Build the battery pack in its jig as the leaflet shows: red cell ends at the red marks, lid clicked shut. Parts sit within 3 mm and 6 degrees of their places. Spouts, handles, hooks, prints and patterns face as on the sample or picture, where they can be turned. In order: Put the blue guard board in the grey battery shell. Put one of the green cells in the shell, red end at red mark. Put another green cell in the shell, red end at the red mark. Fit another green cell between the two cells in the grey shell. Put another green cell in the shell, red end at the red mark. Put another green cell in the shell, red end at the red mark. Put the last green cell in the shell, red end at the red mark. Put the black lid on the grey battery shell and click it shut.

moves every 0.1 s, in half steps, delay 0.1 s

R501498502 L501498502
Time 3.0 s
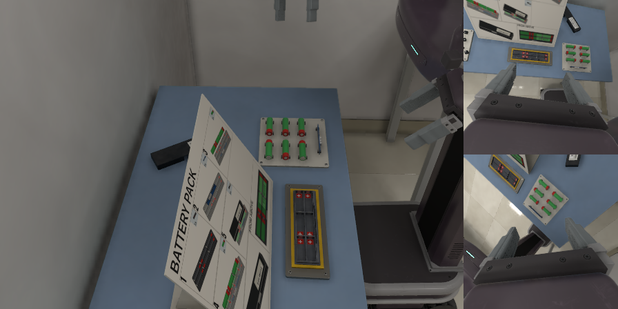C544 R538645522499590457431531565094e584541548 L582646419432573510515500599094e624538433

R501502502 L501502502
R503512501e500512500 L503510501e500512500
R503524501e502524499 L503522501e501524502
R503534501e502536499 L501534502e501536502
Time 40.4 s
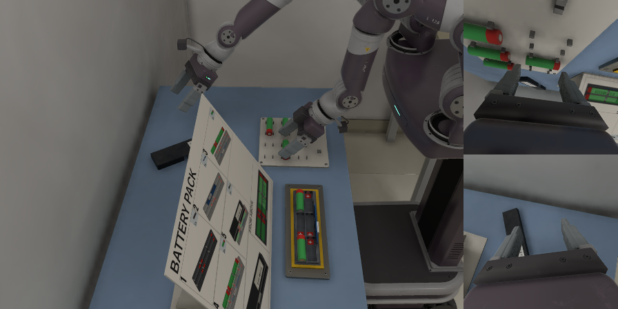C544 R458696507436573477466500594078e554619533 L528714480435575504494501400072e583603472

L502504499
hold
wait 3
L502498499
L502486499
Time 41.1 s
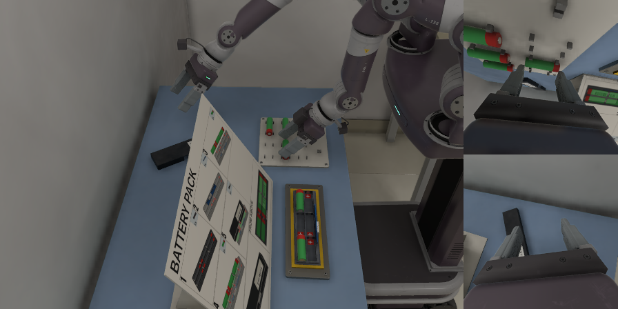C544 R458696507436573477466500594078e554619533 L528714480435576504494501400064e583603472

L502470495
L505454474498500501500
L505446450
L507460423499500503500
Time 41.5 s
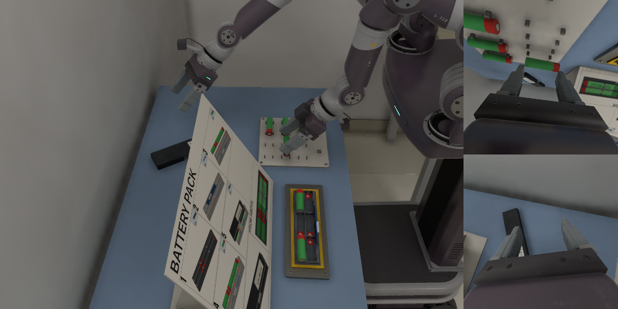C544 R458696507436573477466500594078e554619533 L529706475434575504494500400064e588596466

L506476404497498503500e510484440
L506490398496498502500e501492439
L507496396496498502500e501496439
Re500504500 L507498397e500500437
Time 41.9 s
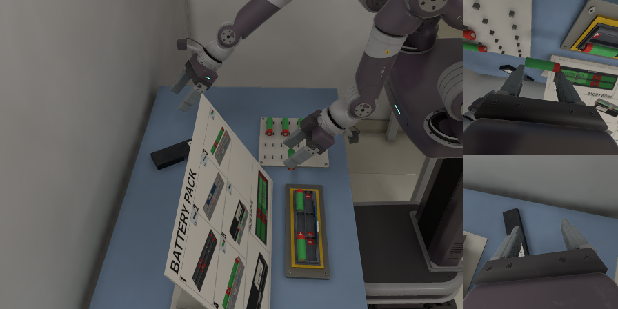C544 R458696507436573477466500594078e554619533 L530703453433574503494499400064e590594453

L507496397496498502500
L507496397494498502500
L507498397
L506504400497500503500
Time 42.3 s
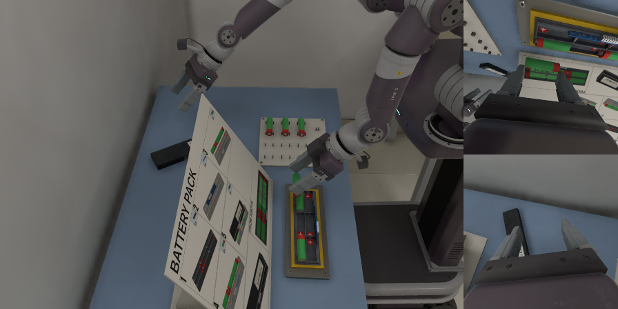C544 R458696507436573477466500594078e554619533 L532702431432574501494496400064e591594439

L507512406496500502500
L504520431496498502500
L503528460
L502524484
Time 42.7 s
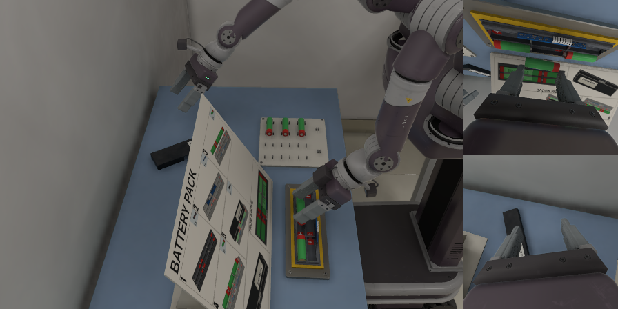C544 R458696507436573477466500594078e554619533 L533707416432573500494494400064e589598428

L502518495
hold
hold
L502498504
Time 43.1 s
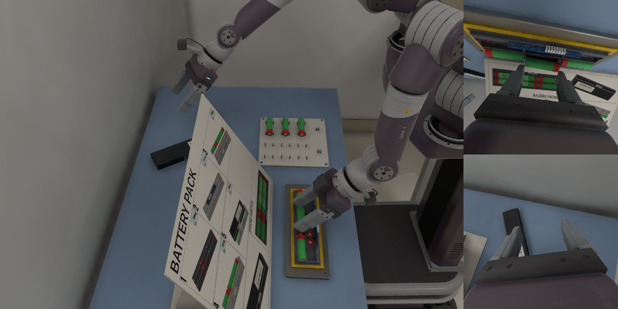C544 R458696507436573477466500594078e554619533 L533709415432573499495494400064e588600427

hold
hold
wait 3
L502498499
L501498497503502501500
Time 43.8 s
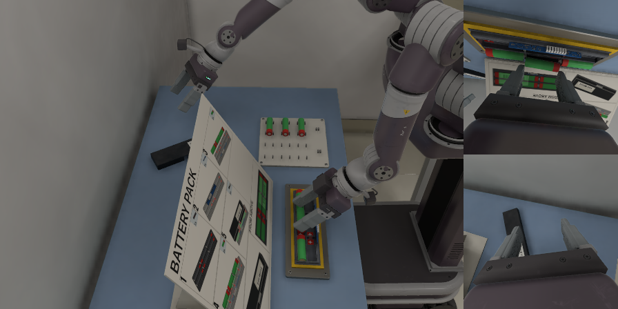C544 R458696507436573477466500594078e554619533 L533710415432573499495494400064e588601427

L500498496
L499502498
L502504504
L503502507
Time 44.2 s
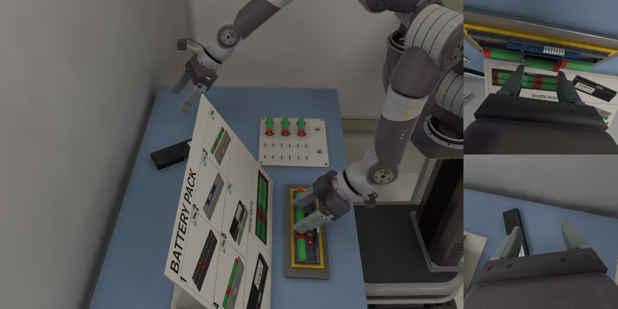C544 R458696507436573477466500594078e554619533 L532710415431573501494495400064e588601426

L503500507
L502504504504500500500
L502504499509500501500
hold
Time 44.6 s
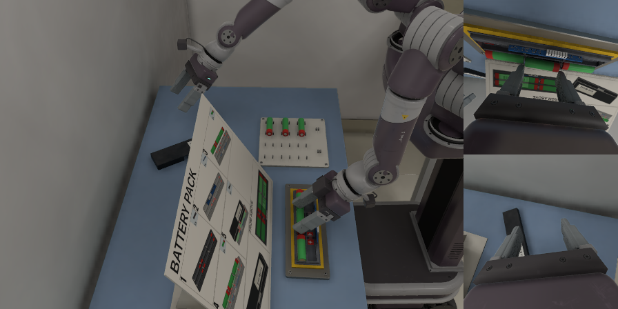C544 R458696507436573477466500594078e554619533 L532711416431573503494498400064e587602424

L502498499504500500500
hold
hold
L501498502500500500510
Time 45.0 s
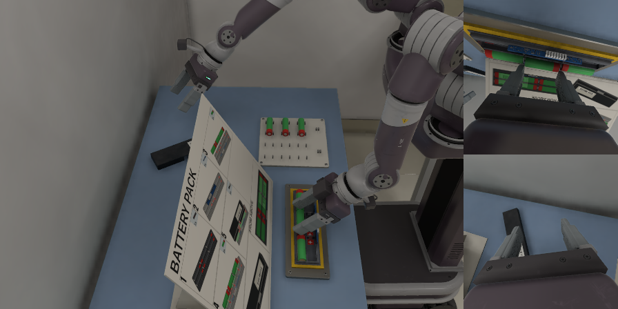C544 R458696507436573477466500594078e554619533 L533712415431573504494500400064e587603424

L503498501500500500507
hold
hold
L501496502
hold
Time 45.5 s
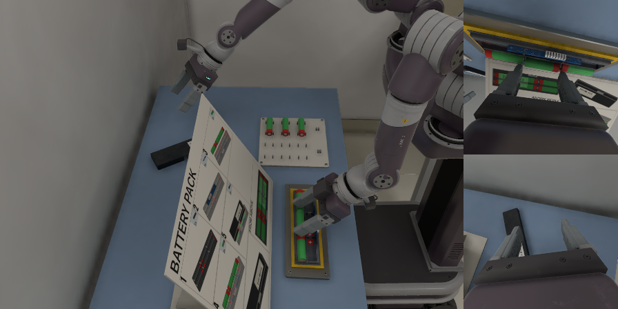C544 R458696507436573477466500594078e554619533 L533711415431573504494500400071e587602424

hold
L503494501500502500500
L504490500500506500500
L503490501500514500500
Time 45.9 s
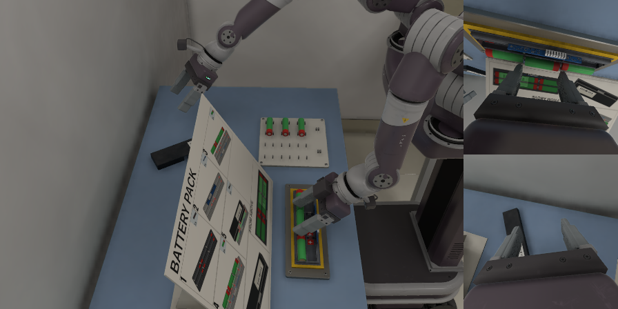C544 R458696507436573477466500594078e554619533 L533711415432573506492500400071e588602423

L503492503500522500471
L503496503500524500500
L502502504500524500500
L502508504500516500500
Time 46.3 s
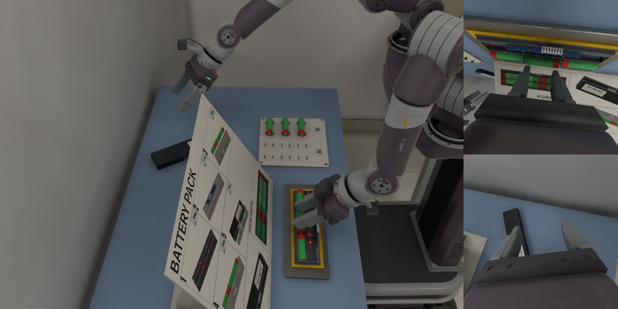C544 R458696507436573477466500594078e554619533 L533710415434573517475500403042e587602419

L501512502
L503516501
L503518503
L503518503
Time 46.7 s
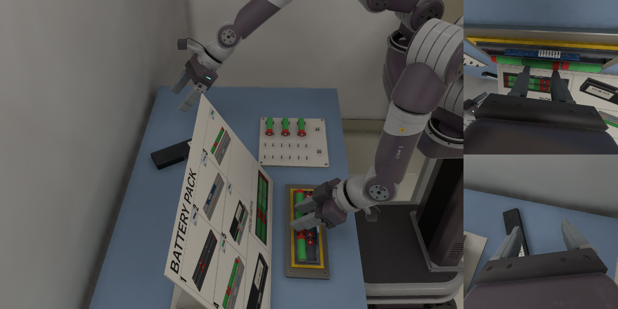C544 R458696507436573477466500594078e554619533 L533712415433572519472500404042e586604418

hold
L501516502501498497500
hold
hold
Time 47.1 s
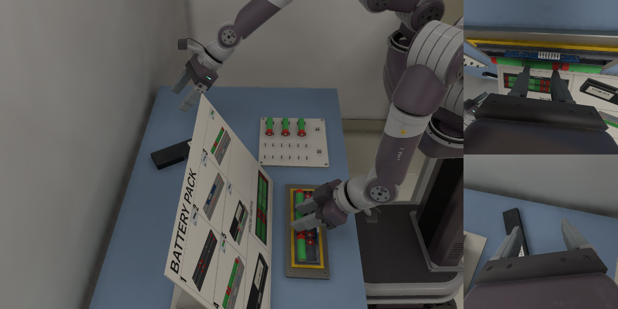C544 R458696507436573477466500594078e554619533 L533712415433572519472500404042e586605417

L503518503500496496500
L503522503
hold
L503522501501496493500
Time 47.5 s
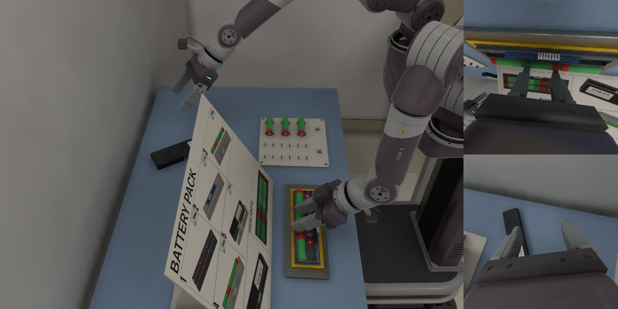C544 R458696507436573477466500594078e554619533 L533712415433572519472499404042e586605417

hold
hold
L503494501
L504466505502494495534
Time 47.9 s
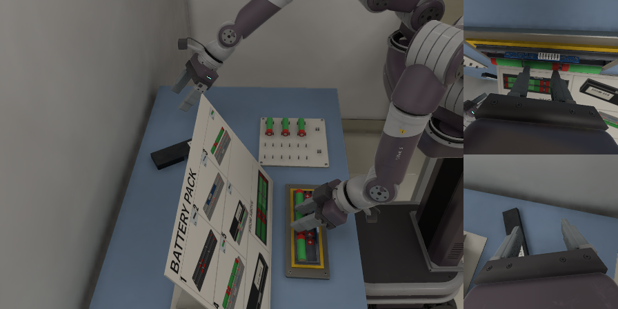C544 R458696507436573477466500594078e554620533 L533712415435573518473500404042e586604418

L504440520506486498500
L510432539514474497500
L511450554525448492500
L510472567537426489500
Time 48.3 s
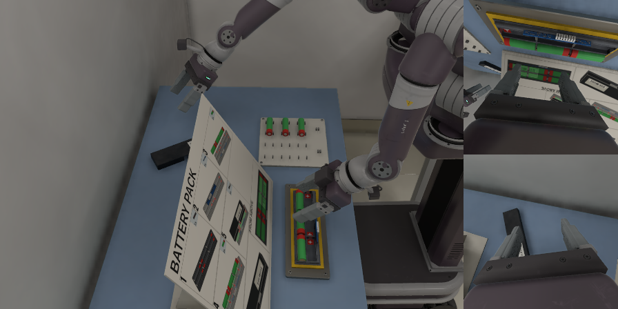C544 R458695507436573477466500594078e554619533 L534700422433574511495511401076e592593430

L514488581545418488500
L518496592547416489500
L521500599550418490500
L521502604551420492500
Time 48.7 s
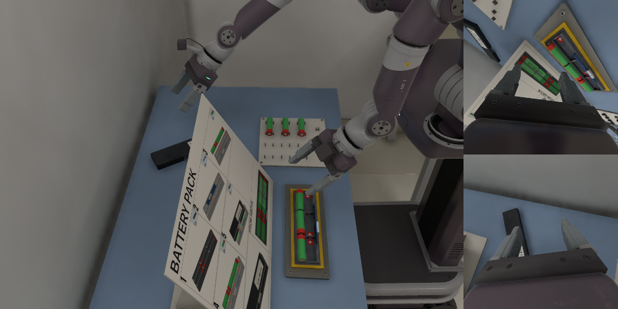C544 R458696507436573477466500594078e554619533 L537699442437577497553541426076e594588448

L519502603552420494500
L516500602553420498500
L516500597554420499500
L515502593554420499500
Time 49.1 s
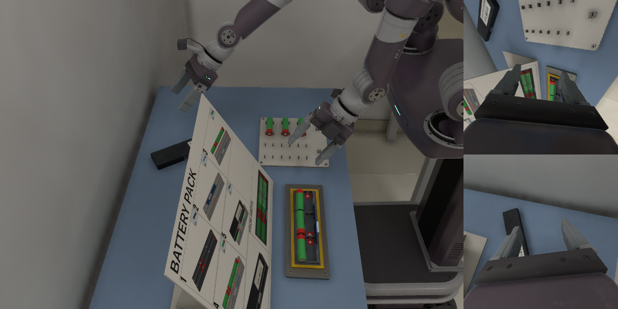C544 R458696507436573477466500594078e554619533 L540700464442581492581557488076e595587463

L513500590556420499500
L512500588558420498500
L512500582557422496500
L512502577556422494500
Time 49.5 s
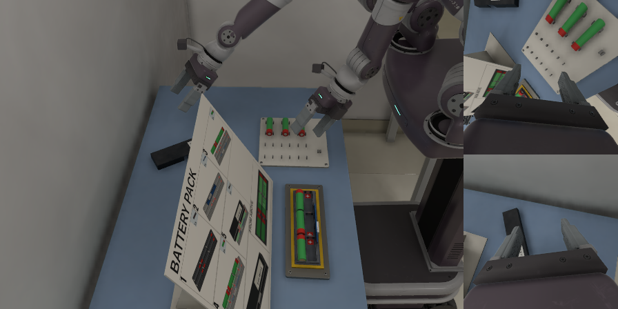C544 R458696507436573477466500594078e554619533 L544700482448585493568546557076e597587472

L511504573555420492500
L510508567555420491500
L508512557551422488500
L506518547542432487500
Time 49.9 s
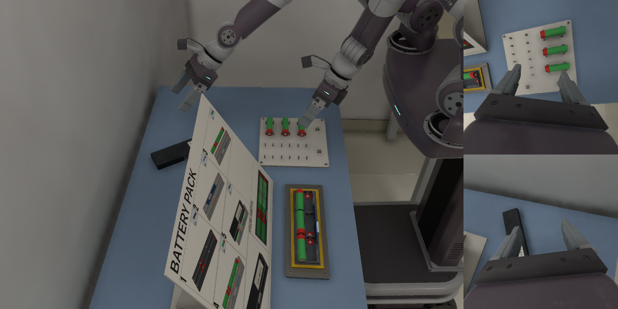C544 R458696507436573477466500594078e554619533 L546703498458591501517507598076e597588477

L504528537527458491500
L504536526510484498500
L503530514
L502520504
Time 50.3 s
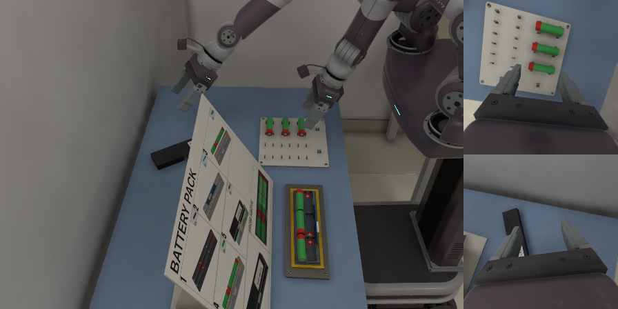C544 R458696507436573477466500594078e554619533 L547709503459591502503499600076e594594482

hold
L500502500
hold
hold
hold
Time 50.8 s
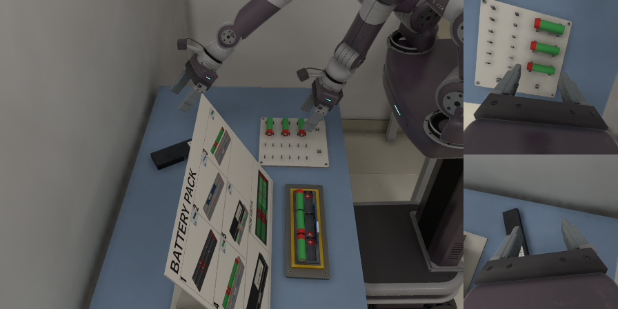C544 R458696507436573477466500594078e554619533 L547710503459591503504499600076e594595482

hold
hold
L503500497
hold
L502498499
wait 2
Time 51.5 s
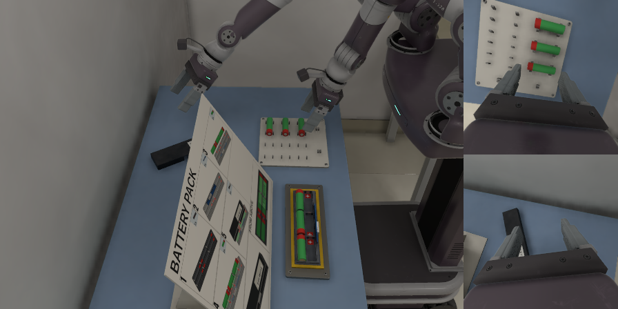C544 R458696507436573477466500594078e554619533 L547711503459591503504499600076e594595482

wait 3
L504512500499502498500
L507526501498504496500
L505532502499504498500
L504528500
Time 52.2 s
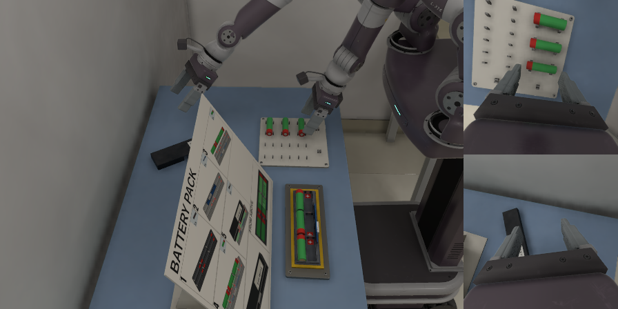C544 R458696507436573477466500594078e554619533 L547715503461592503506499600076e593599483

L504518500500502500500
L503508501500502500478
hold
L502502499
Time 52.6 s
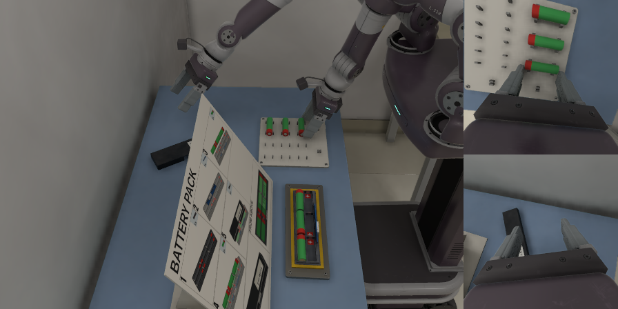C544 R458696507436573477466500594078e554619533 L548718503461592503507500600064e592602483

hold
hold
hold
L502498499
L502484499
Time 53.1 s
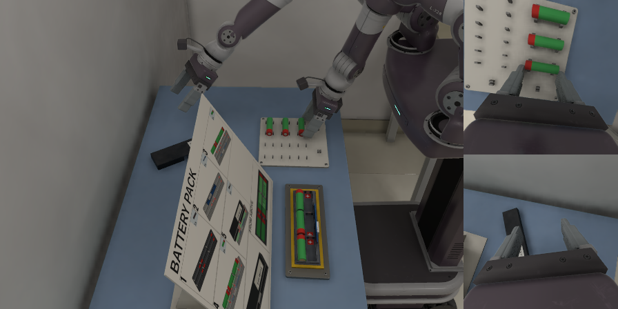C544 R458696507436573477466500594078e554619533 L548718503461592503507500600064e592602483

L500466496498502501500
L498450479494512502500
L498444458487528505500
L494456438473552509500
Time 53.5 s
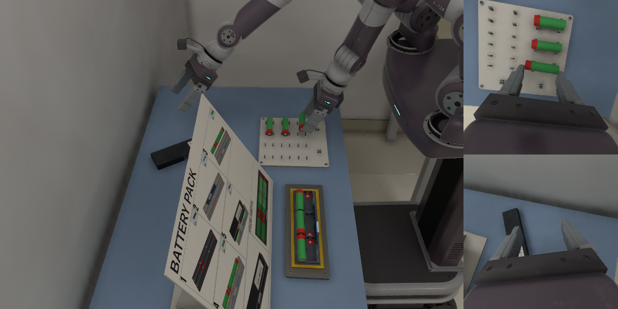C544 R458696507436573477466500594078e554619533 L547709499460591503517504598064e595593479

L491472421461572512500
L490486407456582509500
L491492395454582508500
L492496391454580508500
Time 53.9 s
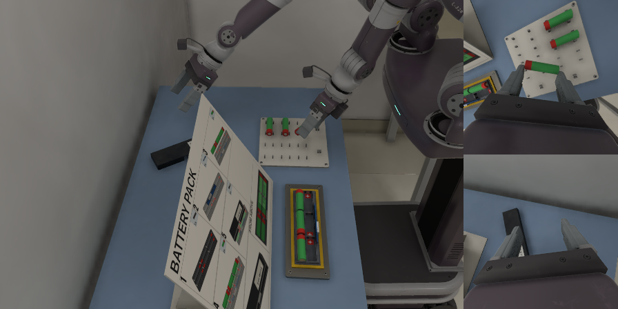C544 R458696507436573477466500594078e554619533 L545705480454589501565533568064e598590467

Re500504500 L492498391456576508500e497498450
L490496392457572505500e480494452
Re498502501 L491496394458568504500e472492449
L490498392459568506500
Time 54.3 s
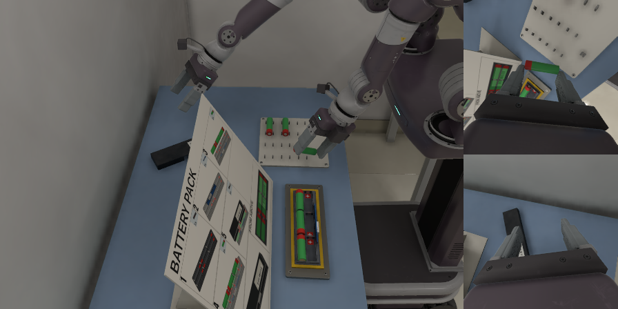C544 R458696507436573477466500594078e554619533 L542704457450587499586549513064e597589456

L490498392460568508500
L490496392460566508500
L489494390457568507500
L490494392456572508500
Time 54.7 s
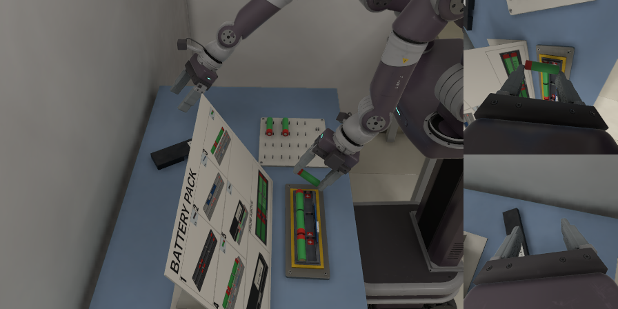C544 R458696507436573477466500594078e554619533 L540704433446584500575549456064e595590442

L489496394453576506500
L490496396451578507500
L490498398450580505500
L493504410451580503500
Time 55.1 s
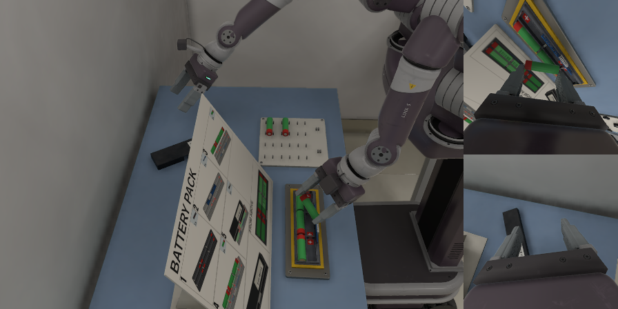C544 R458696507436573477466500594078e554619533 L538704409443582504526523406064e594593428

L496512426456574499500
L497520445470550500500
L499526466485524500500
L501524482
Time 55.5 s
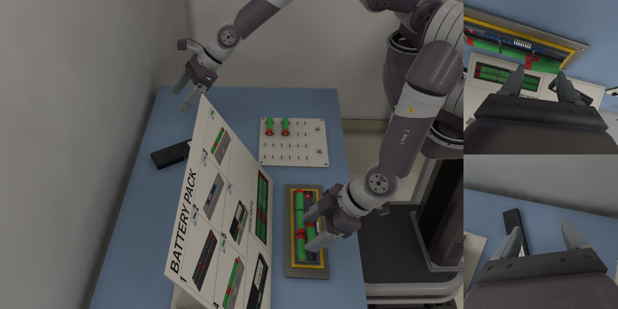C544 R458696507436573477466500594078e554619533 L537708399446584506496505400064e592598418

L502516495
L503508501498500501500
hold
hold
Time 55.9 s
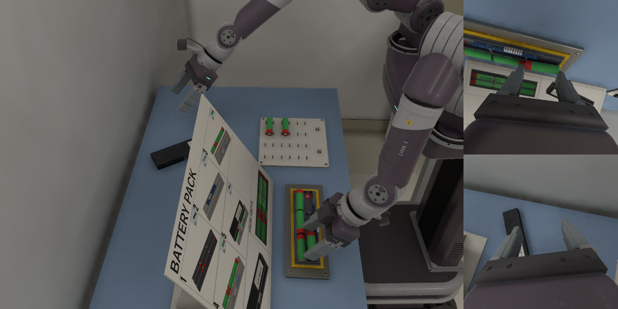C544 R458696507436573477466500594078e554619533 L537711398446584506495503400064e591600417

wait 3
L502498504
L502496504
L502496504
hold
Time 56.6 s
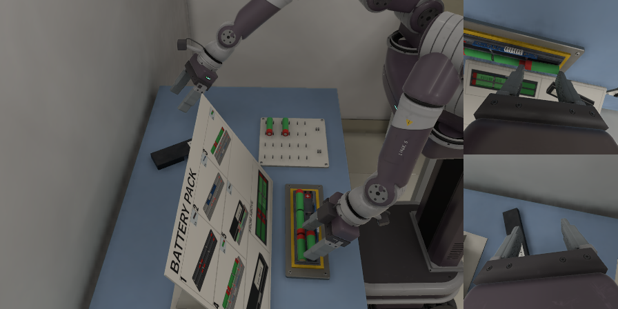C544 R458696507436573477466500594078e554619533 L537710398446584506495504400064e591600417

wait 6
L503500501
L503502501500502500500
L503502501
L502502499
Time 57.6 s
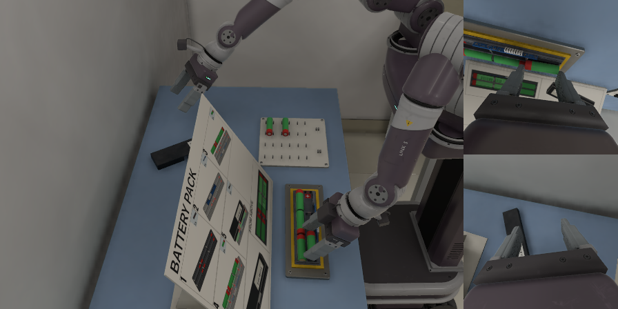C544 R458696507436573477466500594078e554619533 L537711398446584506494504400064e591601417

L501502497
L501502497496500502500
L502502499492500501500
L503506501
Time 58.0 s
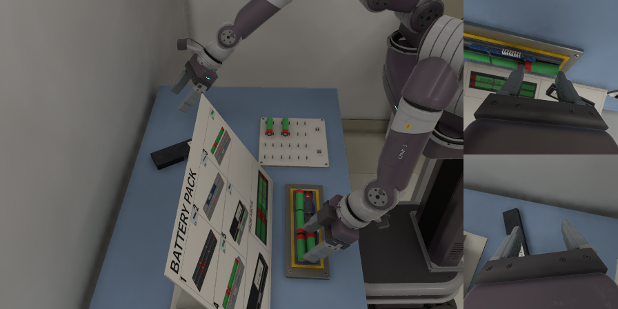C544 R458696507436573477466500594078e554619533 L537712397445584504494501400064e590602417

L503508501496500500500
L503510501
L503512501
L503516501497500499500
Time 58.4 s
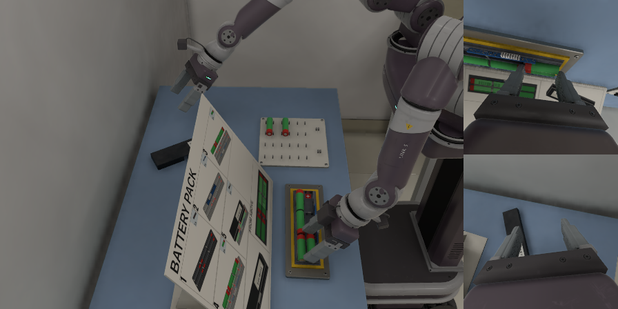C544 R458696507436573477466500594078e554619533 L537713398445583503494499400064e590603417

L503518501
hold
hold
L503508501499498498510
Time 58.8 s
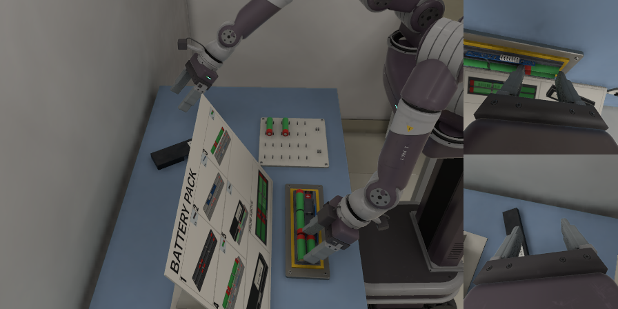C544 R458696507436573477466500594078e554620533 L537714398445583502494498400064e590603417

L503500501499498498507
L500496500
L501490502
L501482502498502501500
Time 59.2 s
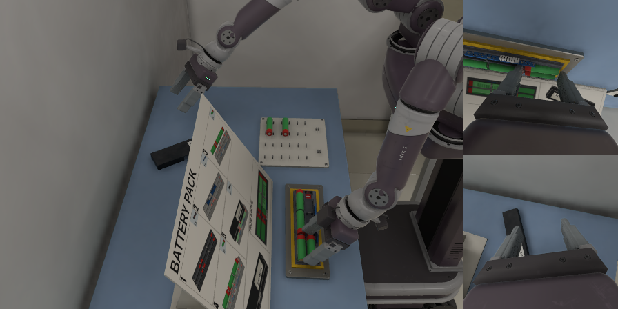C544 R458696507436573477466500594078e554619533 L537714398445584502494498400071e590603418

L499474503500506500500
L498478505500514500500
L500488504500522500471
L502496504500526500500
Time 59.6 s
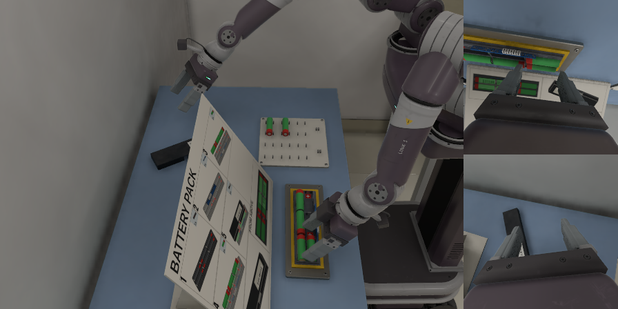C544 R458696507436573477466500594078e554619533 L537710398446584507485498401042e591600417

L503500503500524500500
L503508503500514500500
L502514504
L501516502
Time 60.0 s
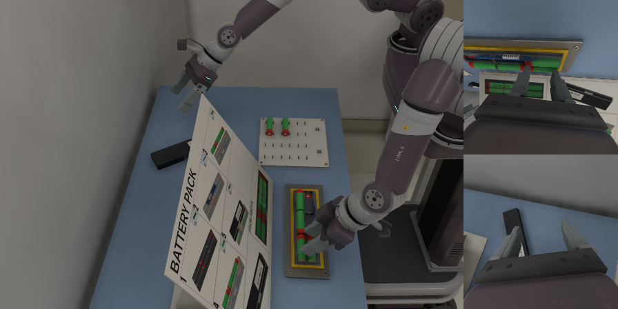C544 R458696507436573477466500594078e554619533 L537713398447584513474498404042e590602414

L501516502
L503514501
L503514501500500500500
hold
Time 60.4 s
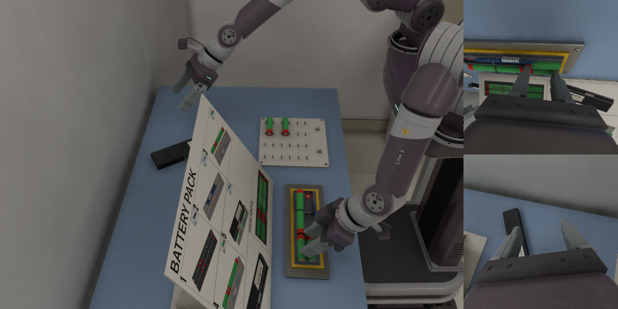C544 R458696507436573477466500594078e554619533 L537713398446583513473498404042e589603413

hold
L503490501
L502466506499498498535
L497440519503490501500
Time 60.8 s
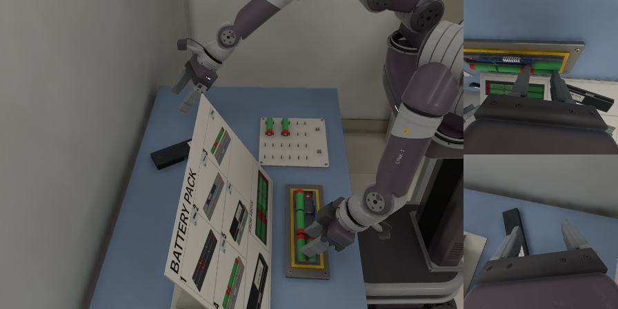C544 R458696507436573477466500594078e554619533 L537709399446583513475499403071e590600415

L497434540510476503500
L492446560524450505500
L488466572536426509500
L486484586540420507500
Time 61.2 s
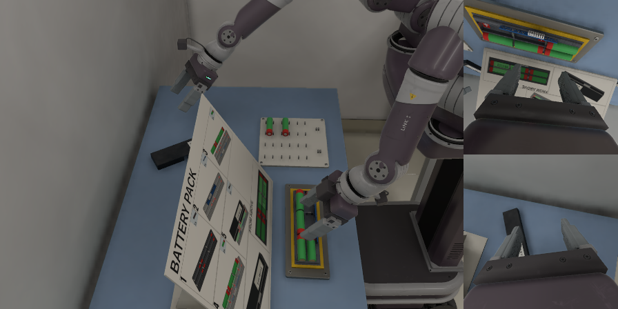C544 R458696507436573477466500594078e554619533 L534699412439579505515518403077e594592427

Re501502502 L488494596539422506500e512498582
L488498602538426504500
L491500603536432504500
L491500603535436505500e497500571
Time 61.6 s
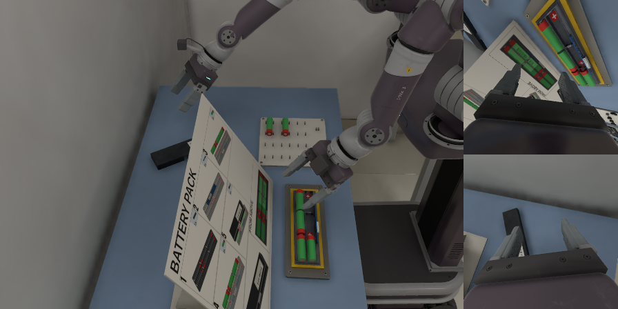C544 R458696507436573477466500594078e554619533 L531699431437577494556540427077e597592445

L490500606535436505500e486500566
Re498504501 L489500604537436506500e479498565
L488500607542434507500
L488500607548432506500
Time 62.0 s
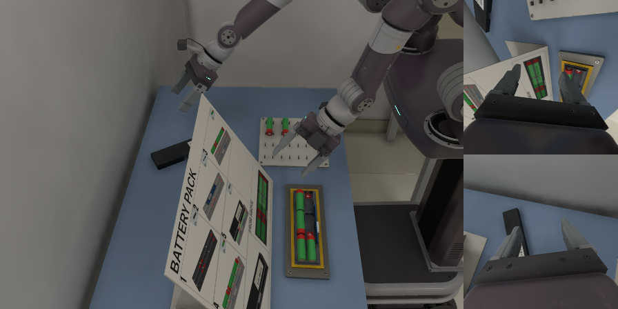C544 R458696507436573477466500594078e554619533 L529699453439578485578557476077e593591459

L488500607552428507500
L489500604556424505500
L489500600557426502500
L489502595558426500500
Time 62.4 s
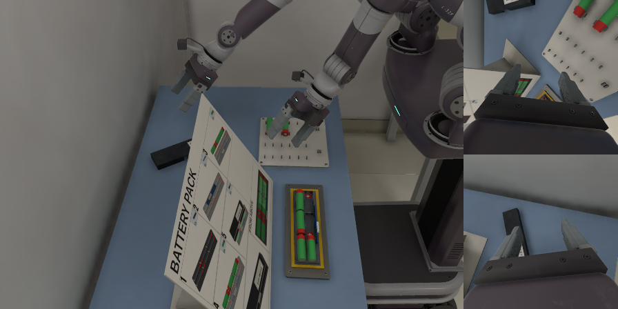C544 R458696507436573477466500594078e554619533 L526700478446583485568553550077e590592471

L490502591559424497500
L492504586560424495500
L494508580560426493500
L494514570556430490500
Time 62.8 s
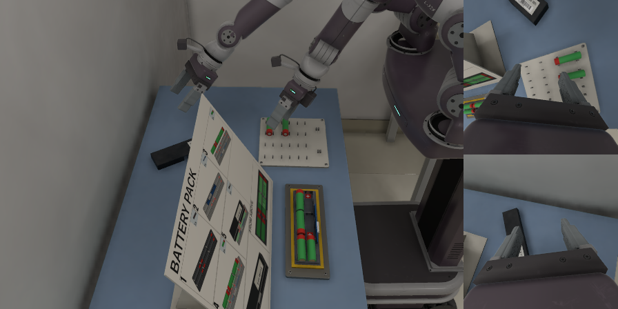C544 R458696507436573477466500594078e554619533 L525701494455589494534523591077e586593478

L495518556549440488500
L495528541531462492500
L496536528
L499532513503498501500
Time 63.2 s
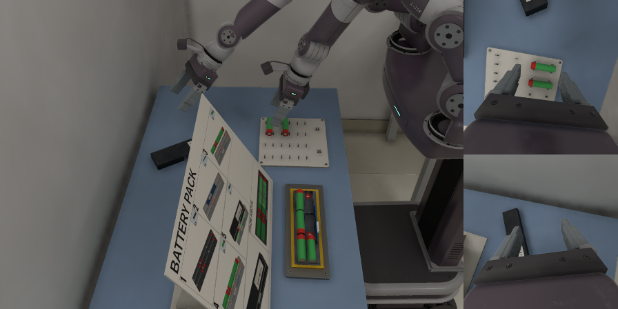C544 R458696507436573477466500594078e554619533 L524707504461592503506499600077e581597482

L500520504
L502508499
hold
hold
